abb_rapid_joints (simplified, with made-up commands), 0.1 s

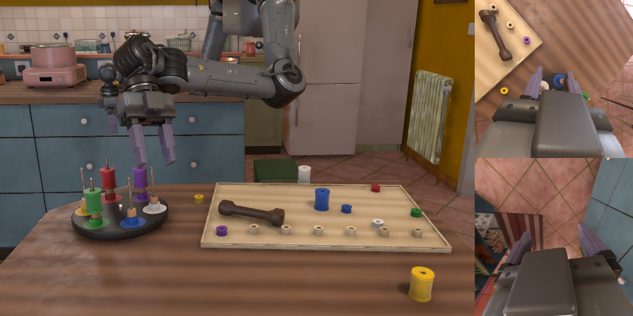R joints 11 0 2 89 0 -100 -2, 497 -261 838, 0 0 -100, 0 -100 0, 94. L joints 6 40 13 91 16 -101 77, 421 680 1000, -7 57 -82, 94 30 13, 45. Torso joints 498. Base. Camera 483 1438 1247, -26 -91 -31, -96 28 -1
T_ROB_R: MoveAbsJ [11.1,0.3,1.9,89.0,-0.2,-100.1,-1.8], v10, fine, tool0;
T_ROB_R: g_MoveTo 94.0;
T_ROB_L: MoveAbsJ [5.6,40.2,12.7,91.4,15.6,-101.1,76.8], v10, fine, tool0;
T_ROB_L: g_MoveTo 44.7;
Set_torso [497.6];
Set_base [0.0,0.0,0.0];

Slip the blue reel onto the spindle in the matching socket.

T_ROB_R: MoveAbsJ [11.2,0.3,1.9,88.9,-0.2,-100.1,-1.7], v10, fine, tool0;
T_ROB_L: MoveAbsJ [-0.5,33.8,26.3,97.4,13.2,-102.7,77.2], v600, fine, tool0;
Set_base [0.0,0.1,0.0];
